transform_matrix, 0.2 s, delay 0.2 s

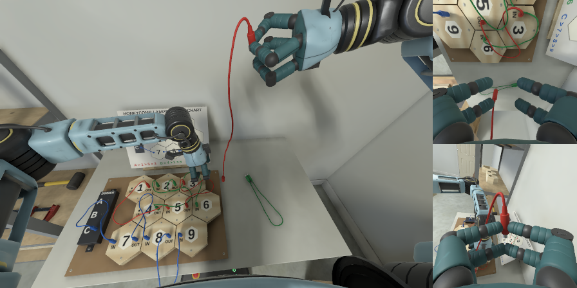R 425 -89 581, 28 91 -30, 94 -19 29, 5, tips 18 -10 109, 19 11 108, -19 5 107, -19 -5 107. L 414 11 223, 0 -23 -97, 100 0 0, 31, tips 19 24 110, 19 -24 110, -19 -24 110, -19 23 109. Base. Head -5 48. Camera 132 -8 671, 67 -6 -74, -9 -100 0
right matrix: -0.208 0.936 0.285 0.425 0.367 -0.195 0.910 -0.089 0.907 0.294 -0.303 0.581; gripper: 0.005; thumb: 0.018 -0.010 0.109; index: 0.019 0.011 0.108; middle: -0.019 0.005 0.107; ring: -0.019 -0.005 0.107
left matrix: 0.003 1.000 0.001 0.414 0.974 -0.002 -0.226 0.011 -0.226 0.002 -0.974 0.223; gripper: 0.031; thumb: 0.019 0.024 0.110; index: 0.019 -0.024 0.110; middle: -0.019 -0.024 0.110; ring: -0.019 0.023 0.109
base: 0.000 0.000 0.000
head: -0.087 0.837

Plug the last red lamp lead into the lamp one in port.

right matrix: -0.209 0.936 0.285 0.425 0.366 -0.195 0.910 -0.087 0.907 0.294 -0.302 0.580; gripper: 0.000; thumb: 0.018 -0.002 0.104; index: 0.019 -0.002 0.098; middle: -0.019 -0.004 0.099; ring: -0.019 0.004 0.099
left matrix: 0.003 1.000 0.004 0.405 0.973 -0.002 -0.229 -0.017 -0.229 0.004 -0.973 0.193; gripper: 0.021; thumb: 0.019 0.020 0.108; index: 0.019 -0.019 0.108; middle: -0.019 -0.019 0.108; ring: -0.019 0.018 0.108
